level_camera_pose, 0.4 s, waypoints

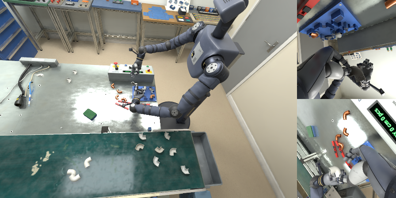R -22 786 765, 2 24 -97, -43 88 20, 40, tips 15 19 124, 24 74 125, 7 74 125, -10 40 66, -22 39 59. L 6 827 681, -10 -43 90, -41 -80 -43, 0, tips 15 -41 124, 16 -54 125, 7 -44 69, -10 -40 61, -21 -40 55. Base. Camera 1011, 11 83 55, 99 -13 0
R495696441502524403457588520040t500500500i500500500m500500500r500500500l500500500 L501707420490457590459420457000t500500500i500500500m500500500r500500500l500500500 B500500500

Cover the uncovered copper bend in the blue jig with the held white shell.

R495698438502524403457588521040t500499500 L502706421487458590458420457000t502496499i500505498r499499500l501501501
